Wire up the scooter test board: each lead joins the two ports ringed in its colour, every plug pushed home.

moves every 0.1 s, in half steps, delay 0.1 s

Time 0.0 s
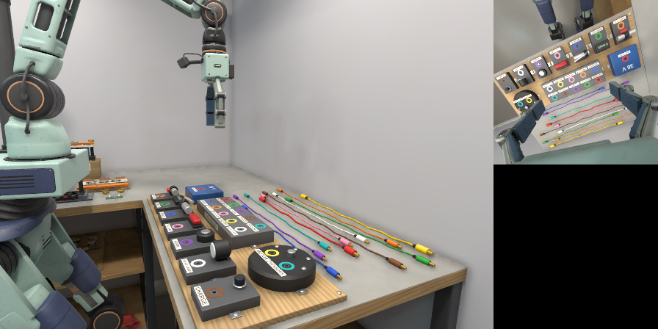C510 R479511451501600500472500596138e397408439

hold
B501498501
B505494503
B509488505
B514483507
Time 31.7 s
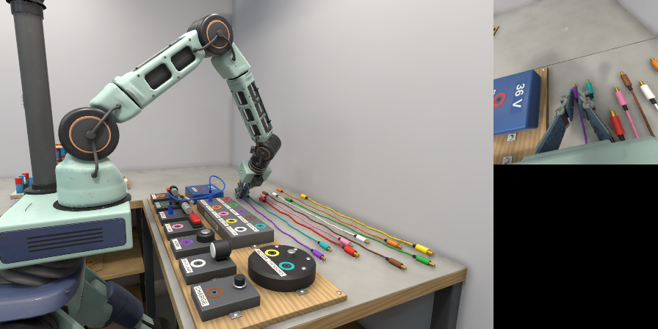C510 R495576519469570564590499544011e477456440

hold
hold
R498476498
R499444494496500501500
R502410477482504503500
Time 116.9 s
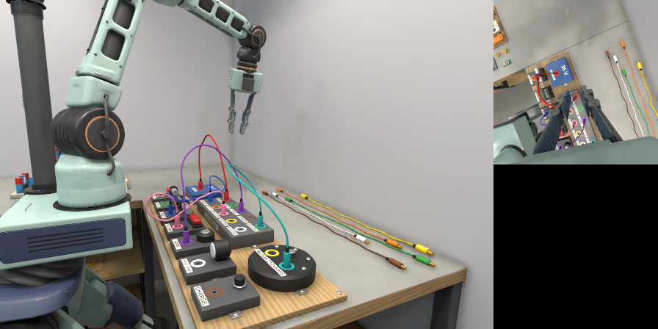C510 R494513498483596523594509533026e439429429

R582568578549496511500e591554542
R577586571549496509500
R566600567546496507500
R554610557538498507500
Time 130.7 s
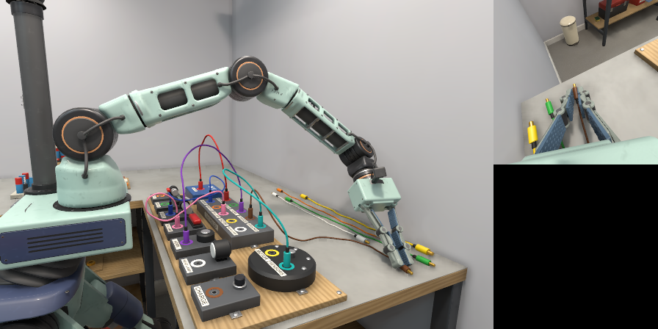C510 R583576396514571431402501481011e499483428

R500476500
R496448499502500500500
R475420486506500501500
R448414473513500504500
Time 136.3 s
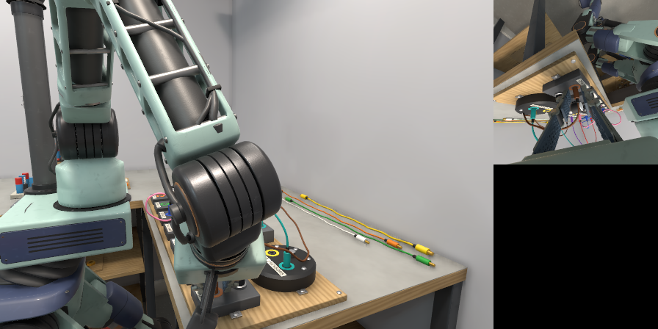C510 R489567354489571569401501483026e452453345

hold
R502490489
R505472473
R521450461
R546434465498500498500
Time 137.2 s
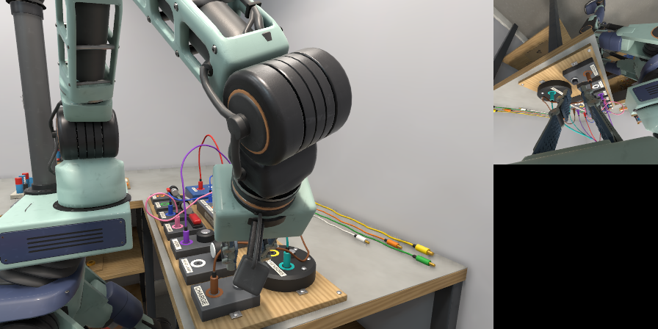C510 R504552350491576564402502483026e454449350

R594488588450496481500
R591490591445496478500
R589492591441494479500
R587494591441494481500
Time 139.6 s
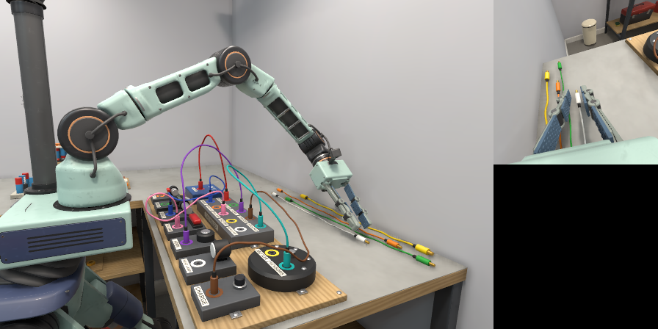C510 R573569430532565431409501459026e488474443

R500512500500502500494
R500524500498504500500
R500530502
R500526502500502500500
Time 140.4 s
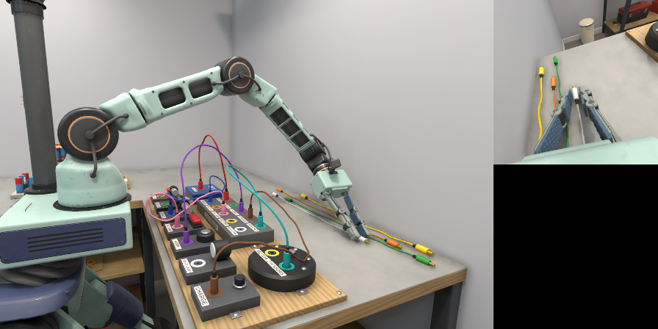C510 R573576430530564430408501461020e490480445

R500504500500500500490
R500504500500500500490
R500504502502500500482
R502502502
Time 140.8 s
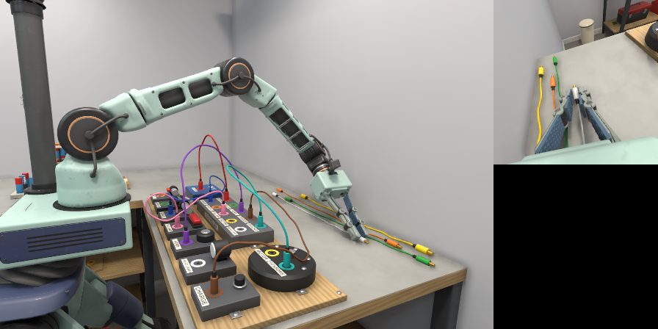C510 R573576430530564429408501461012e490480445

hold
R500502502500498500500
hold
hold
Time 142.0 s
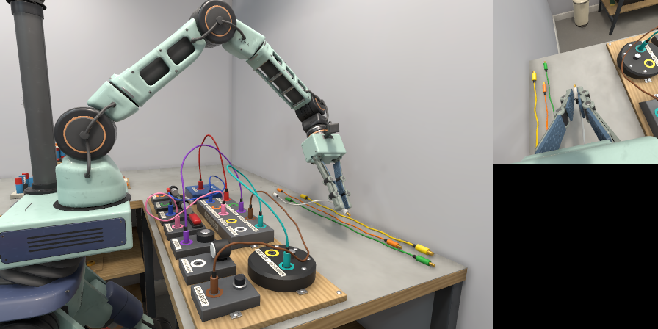C510 R557554425518585451410494457011e478449424

R396468467570490546500
R396468467572490545500
R396472469571490543500
R396474469573490539500
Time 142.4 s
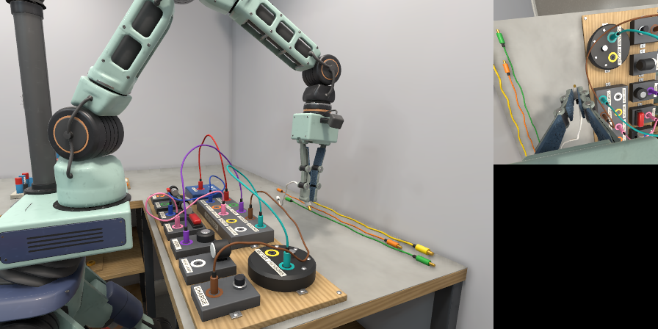C510 R535547417489599498416490446011e467438397

R387476471570490536500
R383484475563492529500
R398524497541496521500
R422564517521498512500
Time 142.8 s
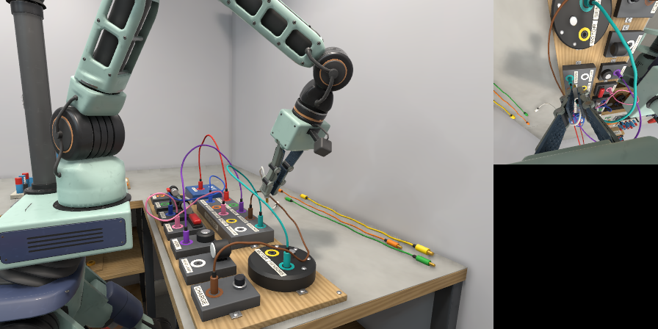C510 R512542411465584542422499437011e461437380

R455574523507498505500
R479564516502498502500
R493540507
R498520502
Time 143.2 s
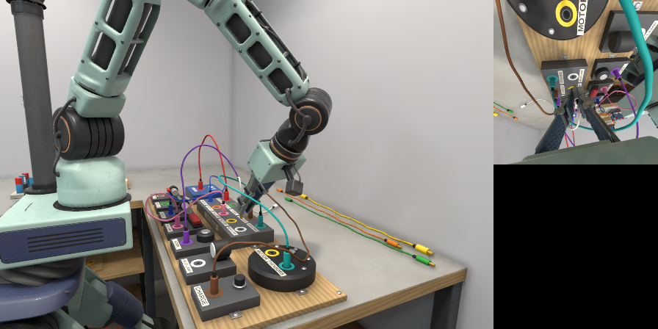C510 R500556414460577549423501436011e465442374

hold
hold
hold
hold
R502508498
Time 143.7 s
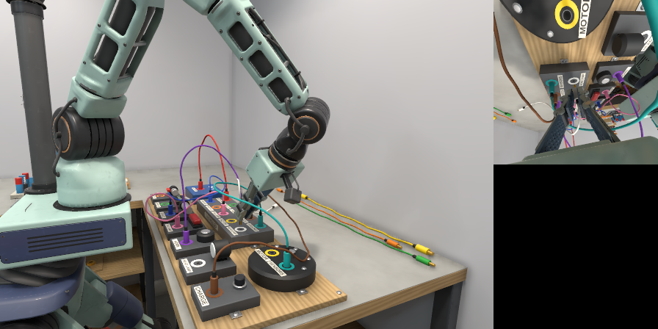C510 R500558415460577549423501436011e466442374

R502518498
R500518500
R500514500
R500512500
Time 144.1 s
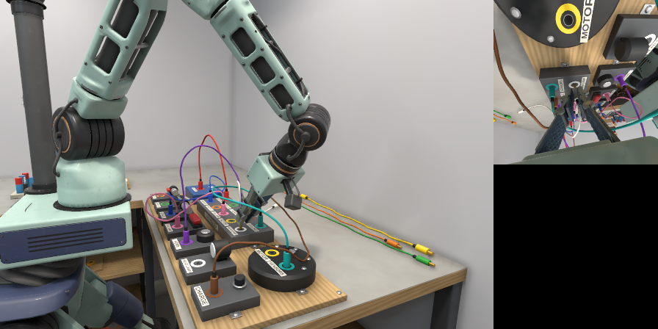C510 R500561414460577549423501436011e468444373

R500512500
R500510500
hold
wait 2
R500514500
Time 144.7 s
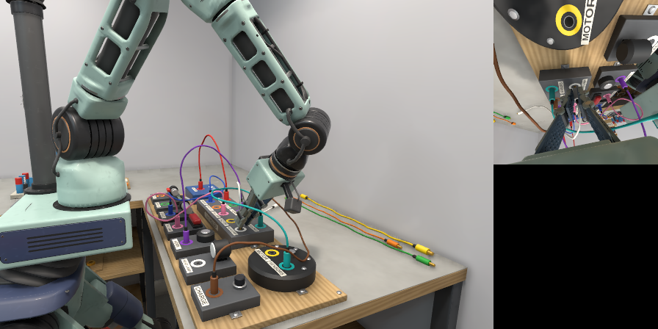C510 R500563414460577550423501436011e469445372

R500522500
R500526500
R500524500
R500520500
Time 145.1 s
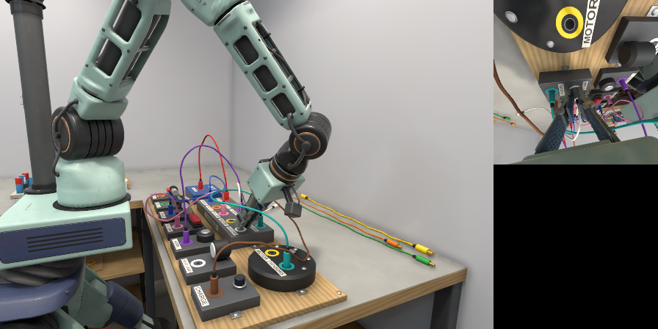C510 R500564414459576550423501436011e470446372

hold
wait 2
R500510500
R500500500
R500498500
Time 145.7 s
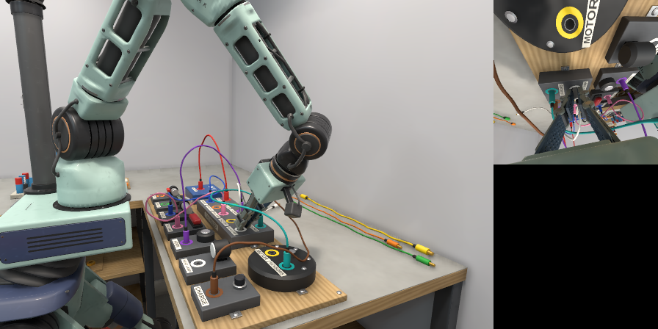C510 R500564414459576550423501436011e470447372

hold
hold
R500498500500500500515
hold
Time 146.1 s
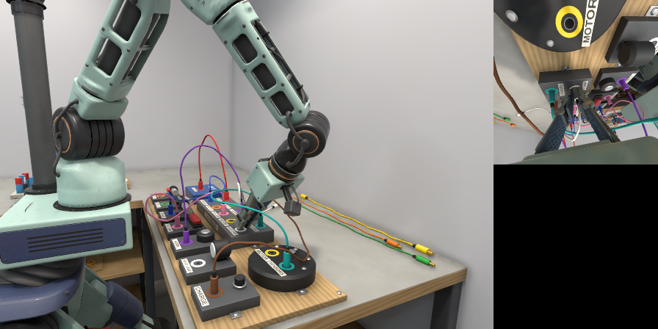C510 R500564414460577549423501436011e469446372

hold
hold
R505490493
R517470481
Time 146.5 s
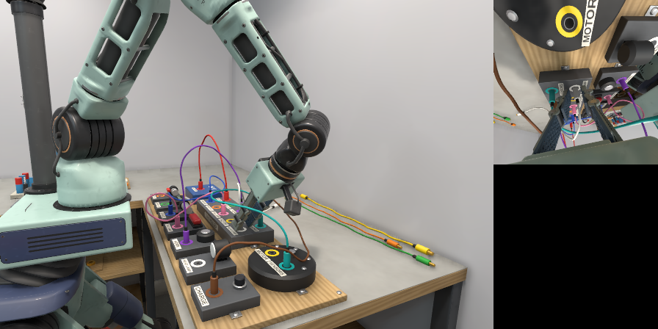C510 R500564414460577550423501436026e469445372

R528442466498502500500
R535414457496504501500
R531394461493516505500
R522380477484534513500
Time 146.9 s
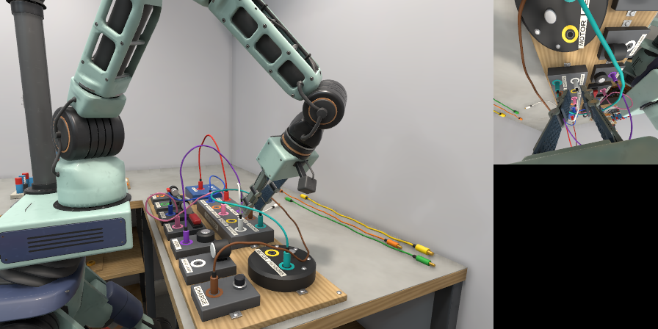C510 R506549407461578549421499438026e465442373

R514380497478554523500
R508390519473570528500
R503414538471576530500
R504430552473580532500
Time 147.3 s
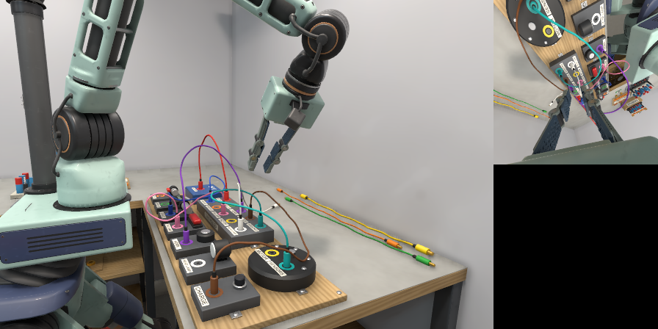C510 R509525408470581550405478479026e453432382

R503452560478580533500
R506464566480584532500
R508474572482584532500
R506482576486582531500
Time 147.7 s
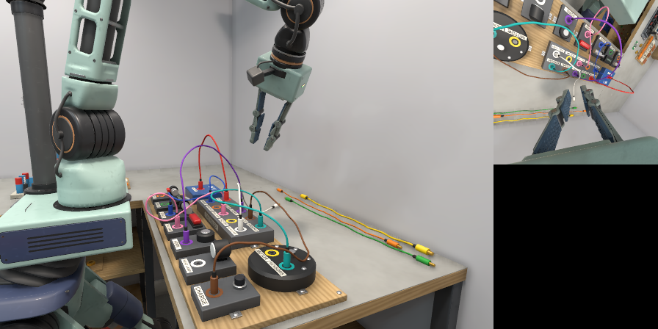C510 R510514421482585550419458540026e442427393

R509488578488584531500
R509492580490586531500
R511498579493584530500
R513504579498586531500
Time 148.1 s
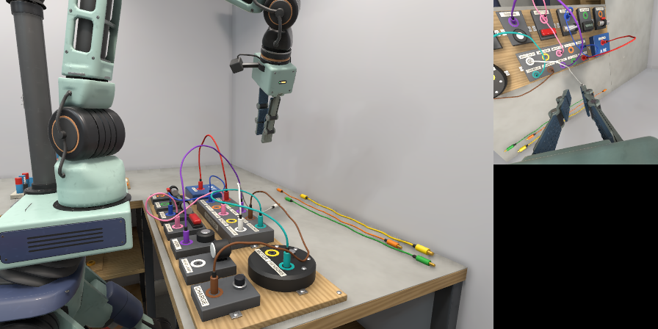C510 R512512438494586550469451581026e434424400

R513510577500586531500
R512514575502586530500
R512520575506584529500
R514526573510586529500
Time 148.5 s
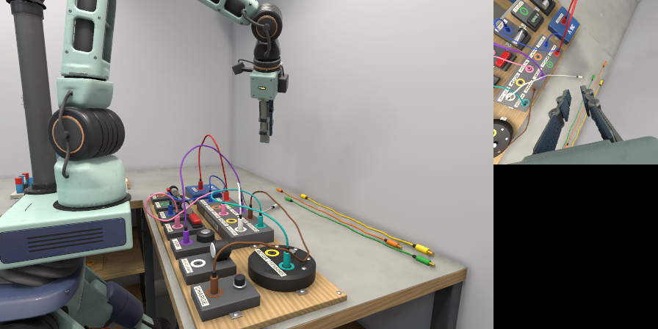C510 R514514455506586550534451580026e430424403

R515532570512586528500
R515540566514584530500
R516548560518584529500
R514552552520584529500
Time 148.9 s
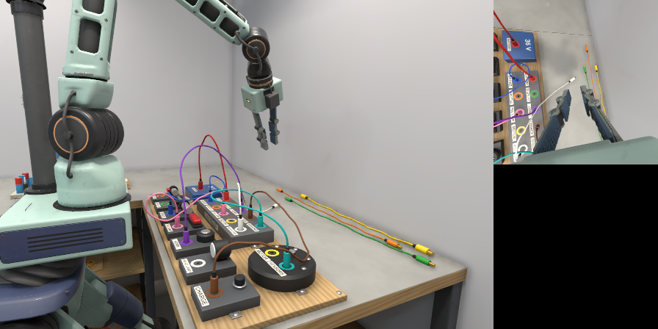C510 R517522470518585550583460538026e431424405

R513558548524584530500
R515566546526584530500e548512505
R516582544528582527500
R516596544529574525500
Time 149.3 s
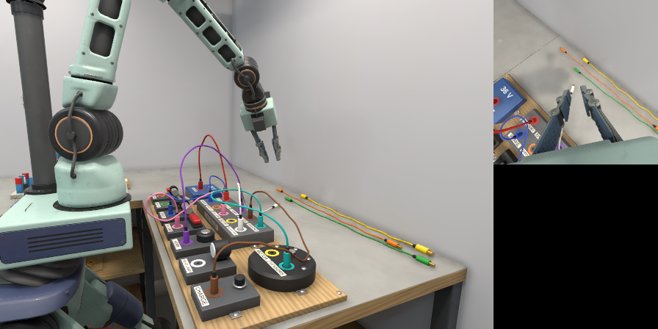C510 R520535481531581549595480475026e439426407

R516612542525562522500
R517616535517542515500
R511604526510522508500
R511580514
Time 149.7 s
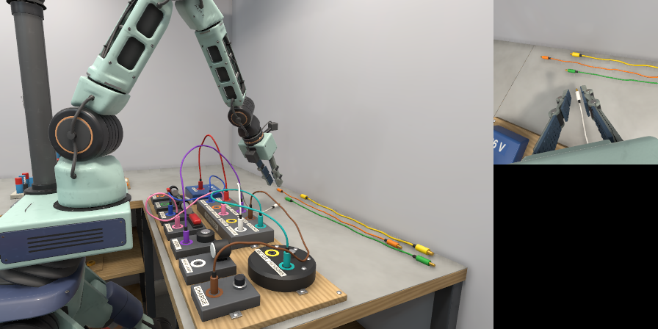C510 R523559490538579548579499438026e462435408

R505552507502502500500
R502528502
R500510500
R500504500
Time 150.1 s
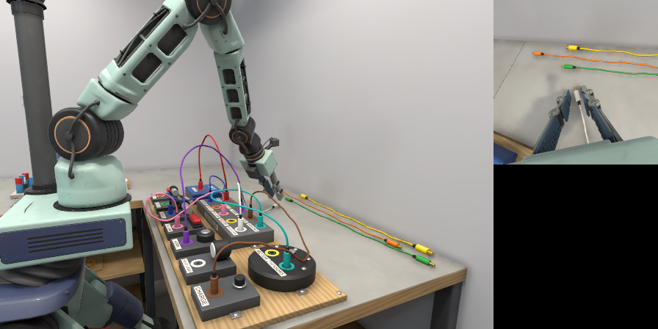C510 R525568491539578548577500437026e478446405

hold
hold
hold
R498512500500496500494
R498524498500494500500
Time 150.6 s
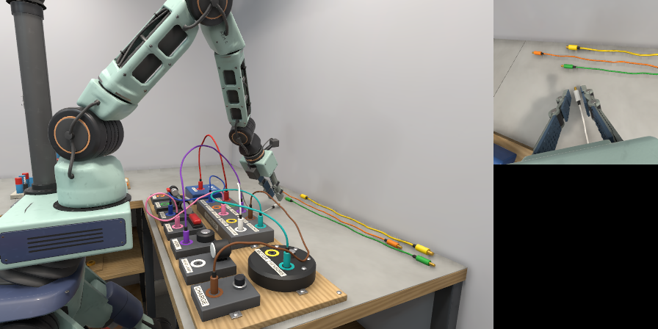C510 R525568491539578548577500437026e478446404

R498530498500494500500
R498528500
R498522502
R500514500
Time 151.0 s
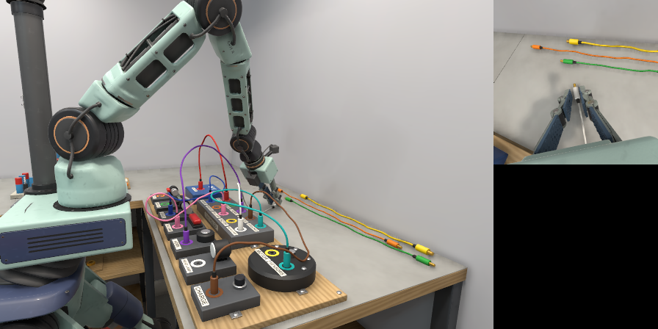C510 R524574491538578550580500440020e484452402

R500506500
hold
hold
R500504500498500500490
R500504500498500500490
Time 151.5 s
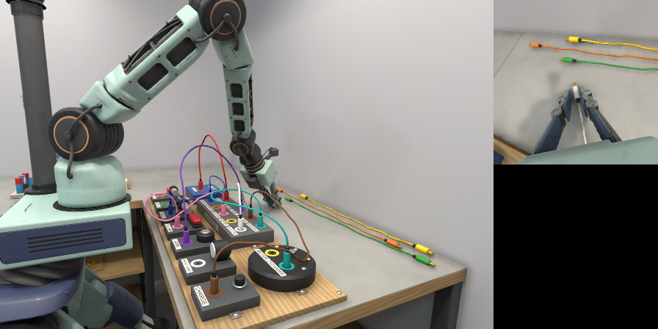C510 R524576491538578550580500440020e485453402

R500504498500500500491
R502502498500500500488
hold
hold
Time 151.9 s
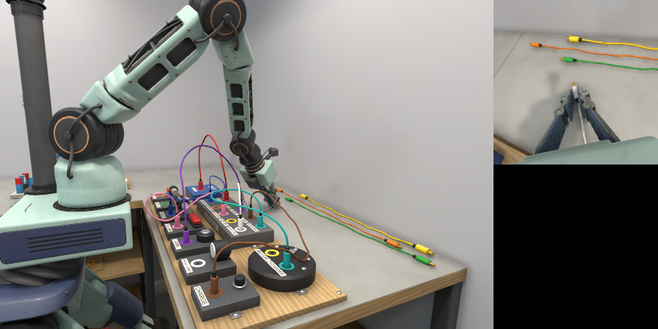C510 R524576491537578550580500440011e485453402

hold
hold
hold
hold
R502476498
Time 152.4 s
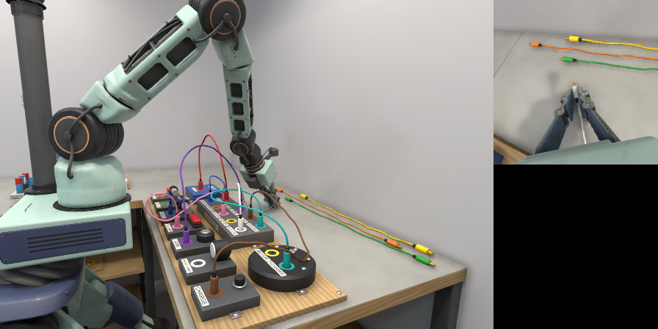C510 R524576491537578550580500440011e485453402

R503444495
R502410487498496498500
R502388477497488494500
R501376465494476489500
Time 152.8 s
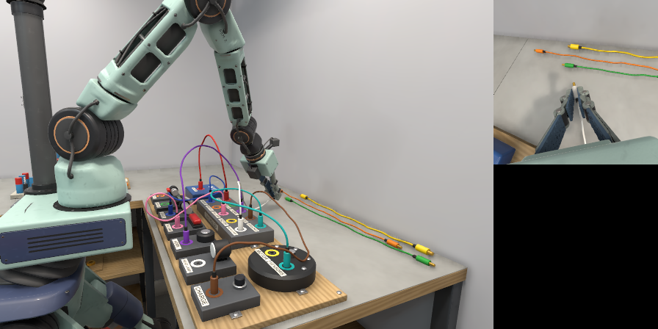C510 R524565490537578549580499441011e475443404

R500376457488466482500
R500382449485452474500
R499388443482442469500
R496398438481436465500
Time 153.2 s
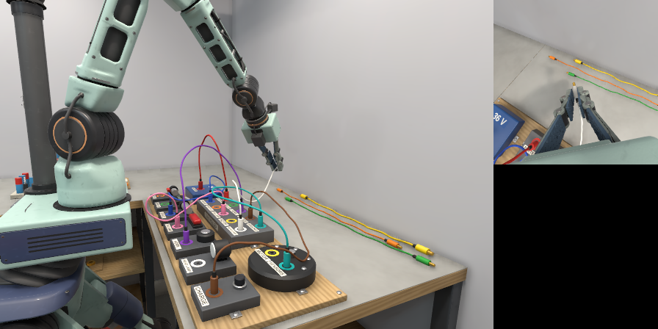C510 R524539481535577552591484463011e448428402

R492412438481434463500
R489420431482430459500
R486428425482432459500
R480438416484434458500
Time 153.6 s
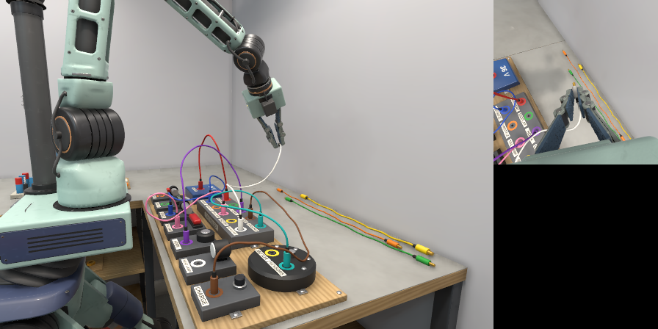C510 R522519467530576557589455512011e428424403

R475450409484432456500
R469464402485432456500
R466476397487432456500
R462490395487434456500
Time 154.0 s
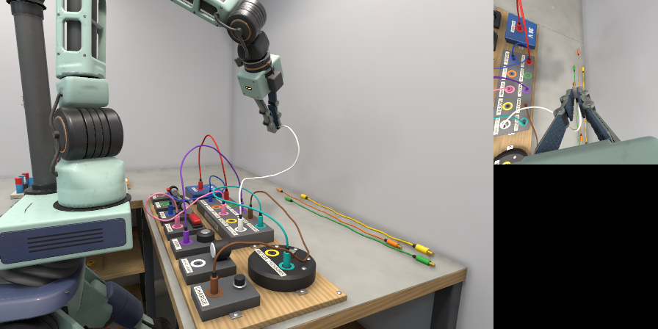C510 R517507448526574562553435555011e418423410

R460502396489436453500
R458514396489436451500
R456522398491436451500
R455532401490436449500
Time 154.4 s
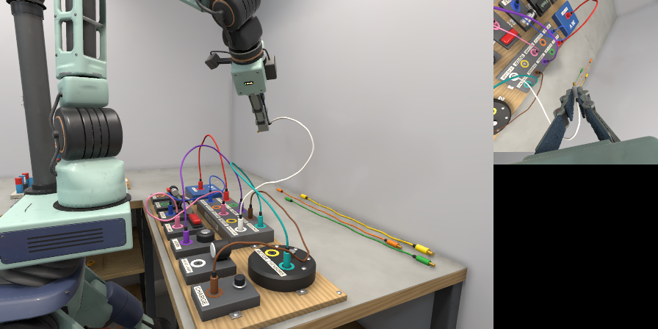C510 R509507426521571567498431573011e418423407

R455538403492438449500
R456544407492440449500
R454550409494440446500
R453556413494440446500
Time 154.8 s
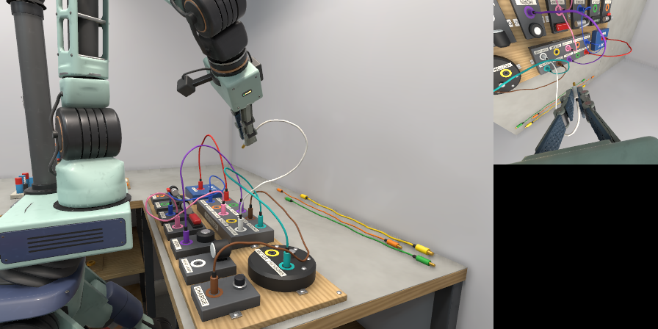C510 R500514405516567572442447562011e425423397

R451564412494442446500
R447572412497448450500e529522407
R443580413498454456500
R441586418497464464500
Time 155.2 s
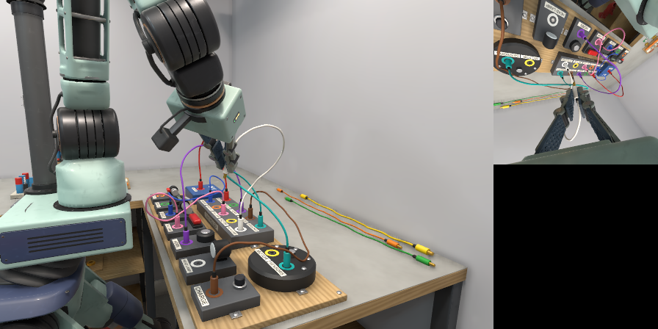C510 R489527387511564576407480530011e433427381

R444592433497474474500
R459602469497484484500
R479604506499492494500
R490590524
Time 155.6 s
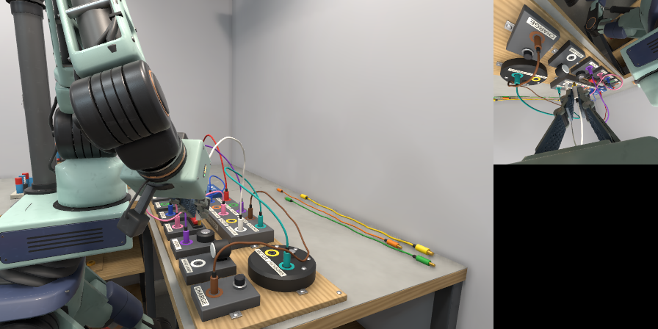C510 R478546373509561579401500511011e437435361

R498564521
R500536512
R501518504
hold
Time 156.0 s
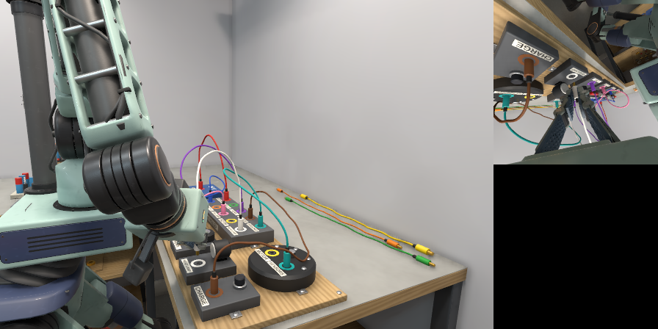C510 R477561377508561579400501509011e441442352

hold
hold
R500508500
R500516500
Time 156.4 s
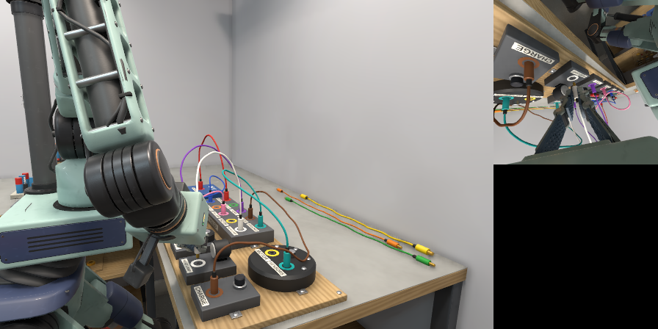C510 R477562377508562578400501509011e441442352

R502518500
R500514500
R500512500
R500512500
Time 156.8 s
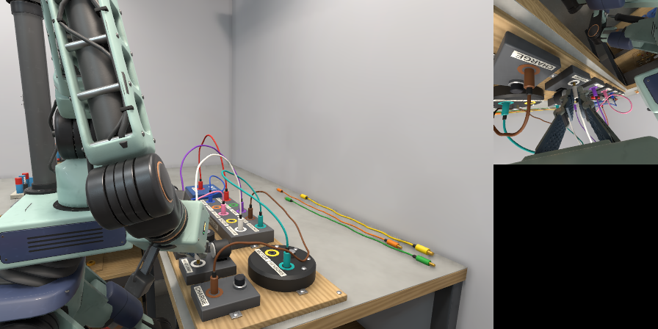C510 R478565377508562578400501509011e443444350

R500510500498500500500
hold
hold
R500510500
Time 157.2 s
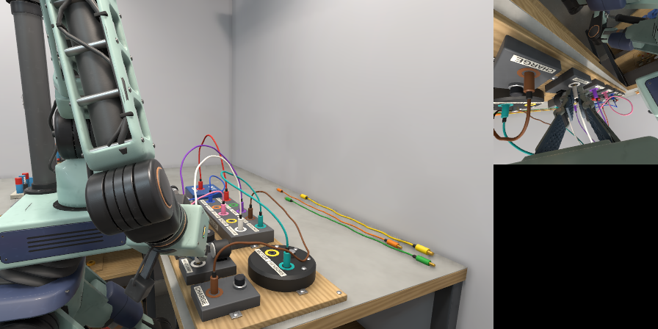C510 R478566377508562578400501509011e443445349

R500518500
R500520500
R500516500
hold
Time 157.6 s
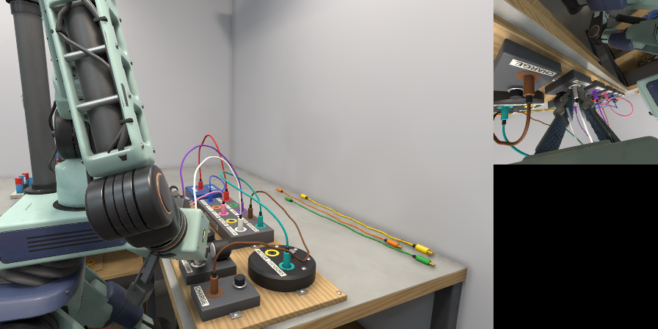C510 R478567377508561579400501509011e443446347

hold
hold
R500508500
R500500500
R500498500
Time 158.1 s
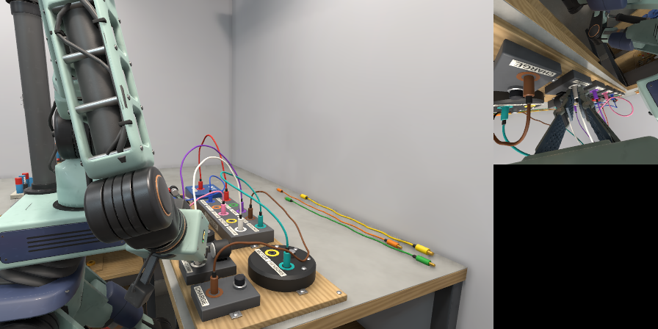C510 R478567377508561579400501509011e443446347

hold
hold
R500498500500500500515
hold
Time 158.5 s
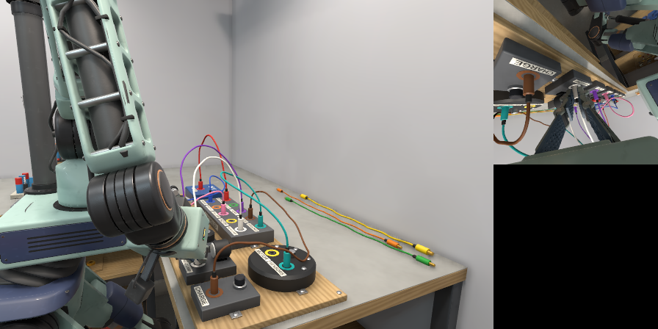C510 R478567377508562578400501510011e443445349

hold
hold
hold
hold
